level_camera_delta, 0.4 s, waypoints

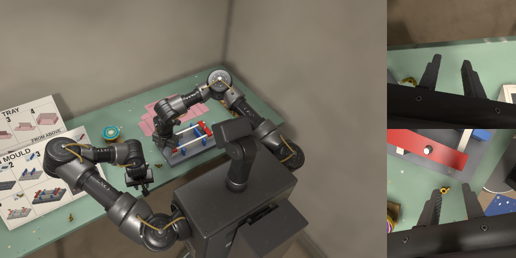R -88 1099 831, 1 100 0, 91 0 -41, 34. L -186 1128 661, -1 99 17, -98 3 -21, 34. Base. Camera 1197, 3 75 66, 100 -3 0

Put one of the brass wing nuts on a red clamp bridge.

R463529477500522500500 L391501451493516500500 B500500500
